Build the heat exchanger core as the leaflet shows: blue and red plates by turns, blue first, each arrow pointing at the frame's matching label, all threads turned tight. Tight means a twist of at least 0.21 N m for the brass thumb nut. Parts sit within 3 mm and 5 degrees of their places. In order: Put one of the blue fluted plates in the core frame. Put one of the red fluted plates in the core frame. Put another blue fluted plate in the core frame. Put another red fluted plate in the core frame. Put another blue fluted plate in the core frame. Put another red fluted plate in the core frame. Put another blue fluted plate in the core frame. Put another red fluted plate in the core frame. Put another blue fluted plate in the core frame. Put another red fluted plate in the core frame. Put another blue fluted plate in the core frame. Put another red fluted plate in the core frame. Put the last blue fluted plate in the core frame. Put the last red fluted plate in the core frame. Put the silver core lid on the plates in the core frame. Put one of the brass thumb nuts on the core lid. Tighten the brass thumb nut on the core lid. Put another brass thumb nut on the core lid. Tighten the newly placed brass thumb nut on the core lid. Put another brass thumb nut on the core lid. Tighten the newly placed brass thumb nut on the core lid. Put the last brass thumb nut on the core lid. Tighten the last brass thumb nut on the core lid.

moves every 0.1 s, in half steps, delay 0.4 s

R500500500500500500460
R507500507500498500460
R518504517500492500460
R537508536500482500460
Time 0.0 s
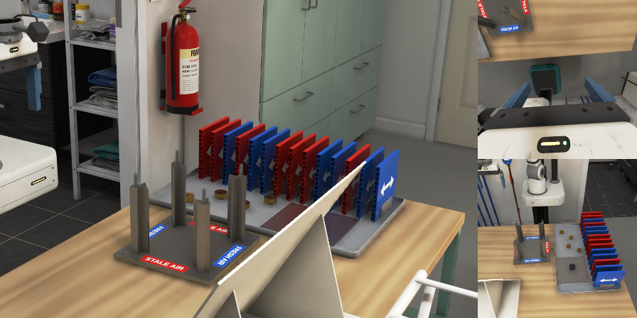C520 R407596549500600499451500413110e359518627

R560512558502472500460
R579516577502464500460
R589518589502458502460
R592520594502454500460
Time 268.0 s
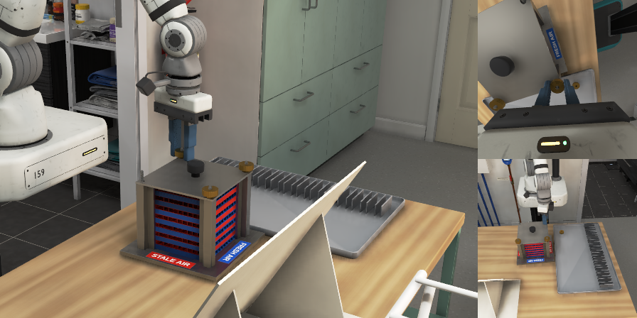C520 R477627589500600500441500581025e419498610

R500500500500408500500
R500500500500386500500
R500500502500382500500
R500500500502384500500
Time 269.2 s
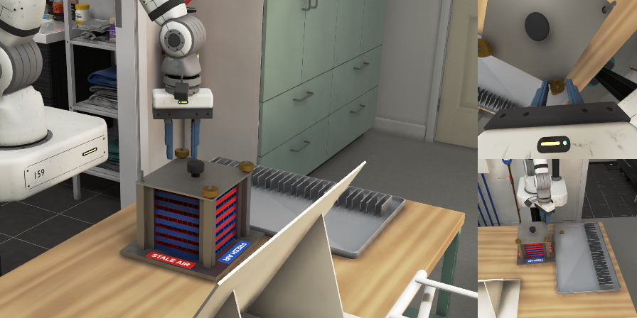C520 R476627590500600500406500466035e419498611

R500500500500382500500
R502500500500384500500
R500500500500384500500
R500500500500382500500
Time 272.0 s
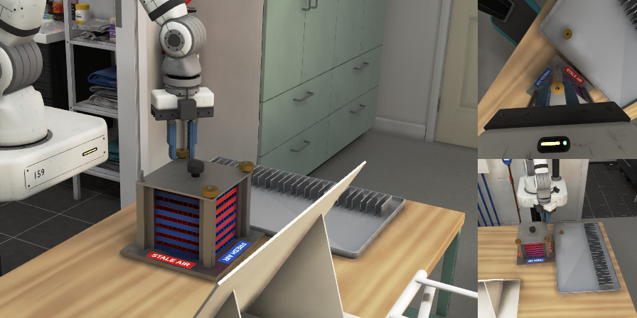C520 R476627590500600500600500508025e419498610

R498500498500544500500
R498500498500568500500
R498500498498598500500
R498500498498614502500
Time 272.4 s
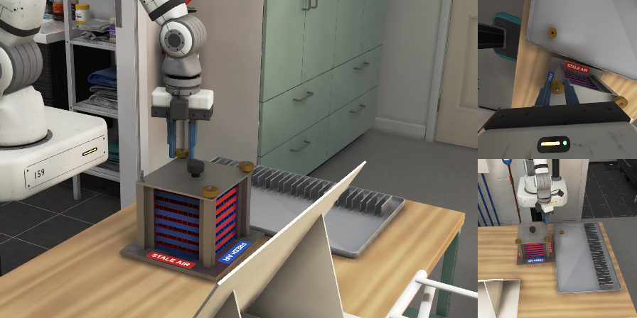C520 R477627590500600500598500478025e419498610

R496500497498616502500
R496500497498618502500
R496500499498618500500
R496500499498616500500
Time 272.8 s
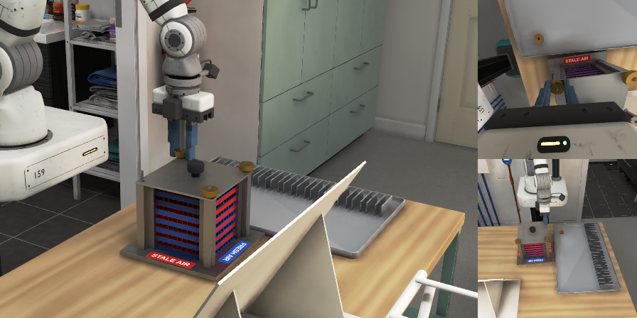C520 R477627590500600500574500433025e419498610

R496500501498612502500
R496500501500596502500
R496500501500576502500
R495500503500566502500
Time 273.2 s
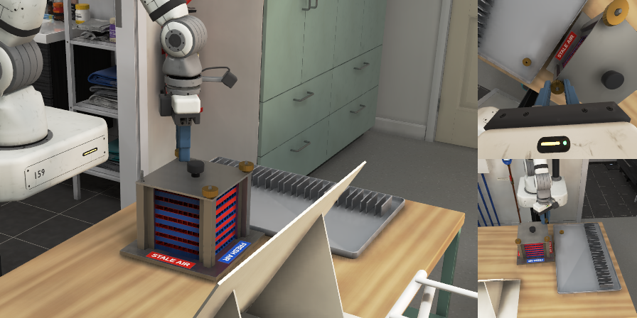C520 R477627589501600500500500400025e419498610

R495500503500562502500
R495500503500562502500
R497500504500562502500
R497500504500562502500
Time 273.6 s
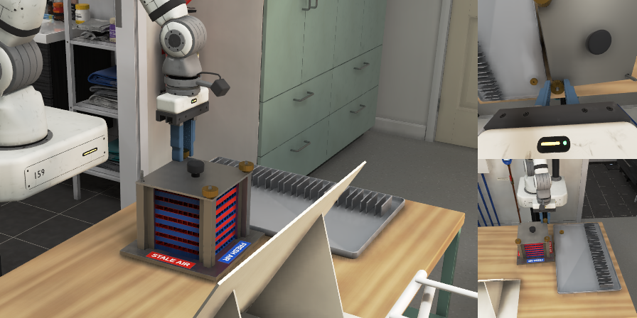C520 R477627589500600500440500420025e419498610

R497500504500562502500
R497500504500562502500
R497500504500564502500
R499500504500564502500
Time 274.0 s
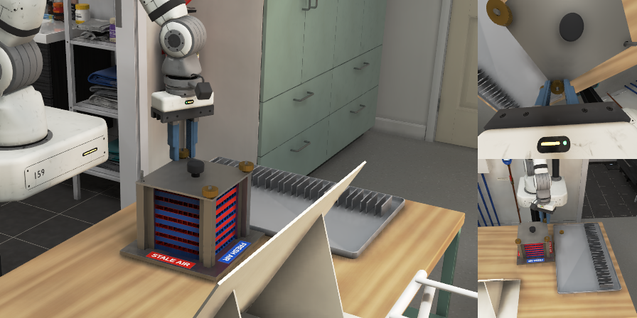C520 R477627589500600500411500454025e419498610

R499500504500562502500
R499500504500562500500
R499500504500560500500
R499500504500548500500
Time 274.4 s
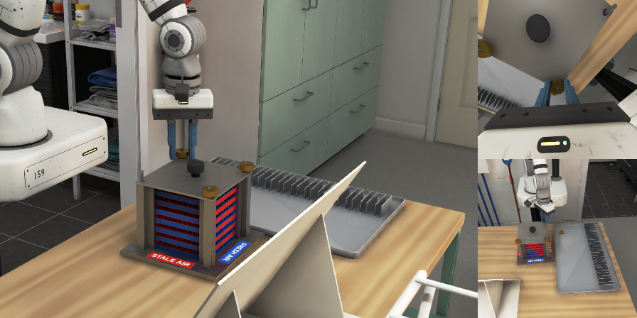C520 R476627589500600500400500497025e419498610

R500500500500486500500
hold
hold
hold
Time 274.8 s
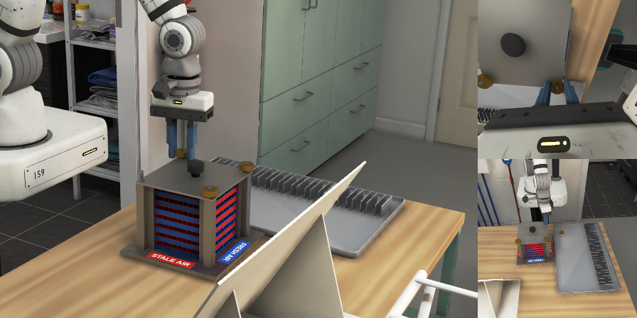C520 R476627589500600500408500540025e419498610

hold
R500500500500504500500
R500500500500510500500
hold
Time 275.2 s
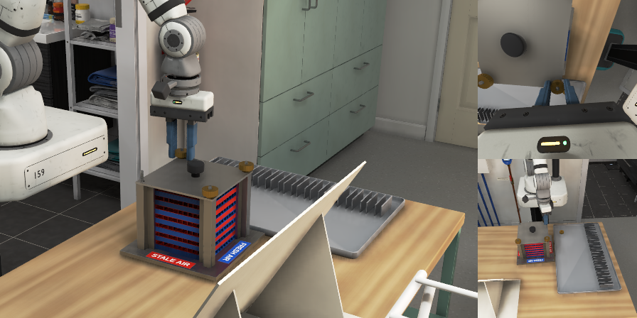C520 R476627589500600500404500529025e419498610

hold
hold
R500500500500504500517
hold
hold
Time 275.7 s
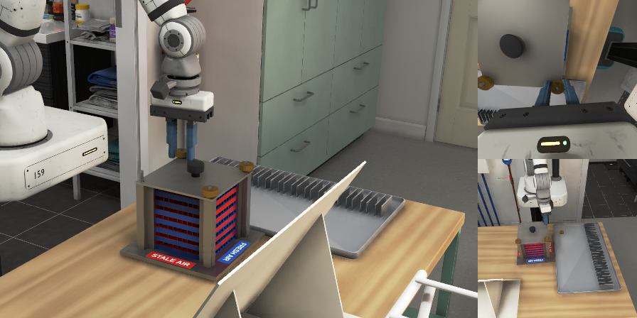C520 R476627589500600500405500532025e419498610

hold
hold
hold
hold
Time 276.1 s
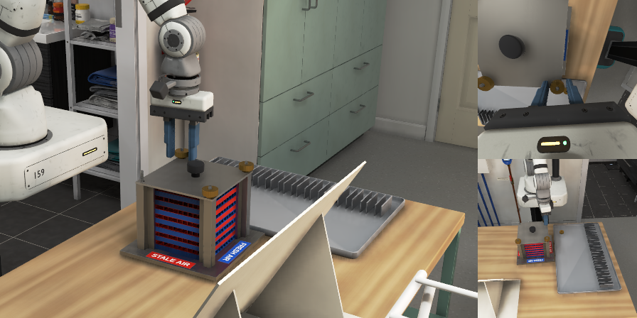C520 R476627589500600500406500533042e419498610

hold
R500488500
R500474502500498500500
R501462508500490500500
R501464518500476500500
R505492535500450502500
R506524550500428502500
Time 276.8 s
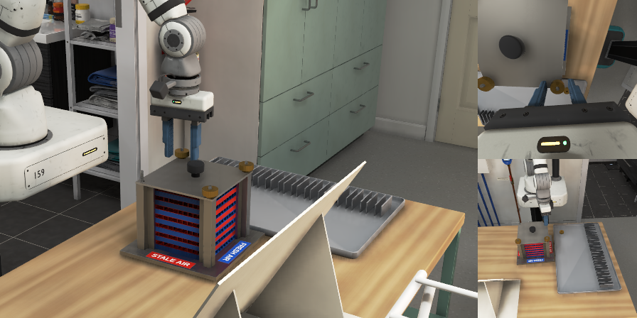C520 R476625589500600500406500533042e417497611

R507546558500416502500
R507550560500412500500
R506550562500412500500
R507552560500412500500
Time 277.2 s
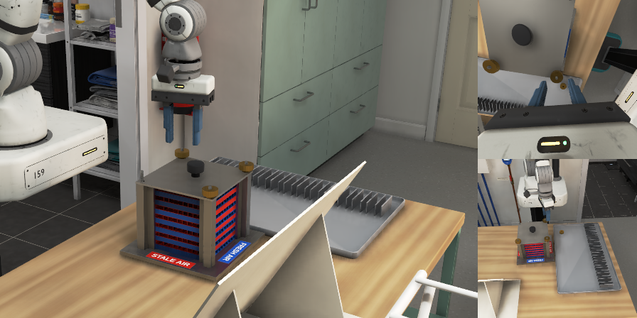C520 R477621594500600499400500508042e416496614

R505558556502412500500
R500566549502416500500
R496570538502428500500
R494568527502442500500
